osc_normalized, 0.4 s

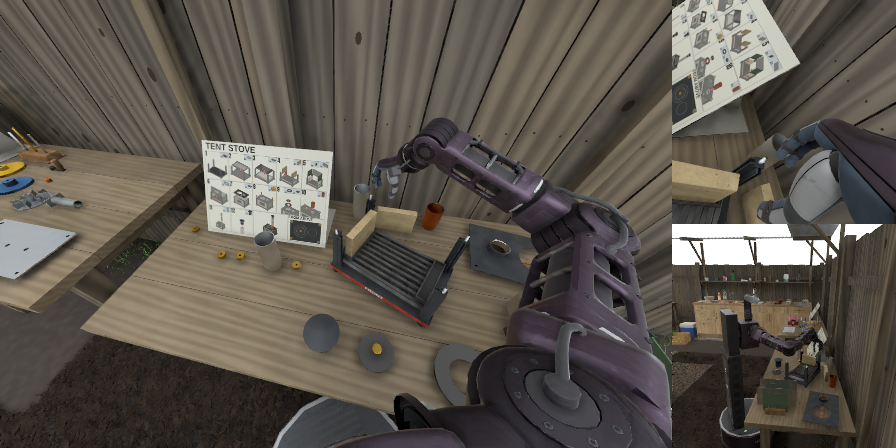R 525 -330 941, 2 -1 -100, 100 9 2, 44, tips 12 11 104, 20 68 106, 5 68 105, -8 34 56, -18 33 49. Base. Head -22 46. Camera 125 -33 1306, 65 -26 -72, -37 -93 0

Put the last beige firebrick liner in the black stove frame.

[0.145, -0.405, -0.353, 0.025, 0.023, -0.741, -0.10, 0.000, 0.000, 0.000, 0.000, 0.000, 0.000, 0.000, 0.000, 0.000, 0.000, 0.000, 0.000, 0.000, 0.000, 0.000, 0.000, 0.000, 0.000, 0.000, 0.000]
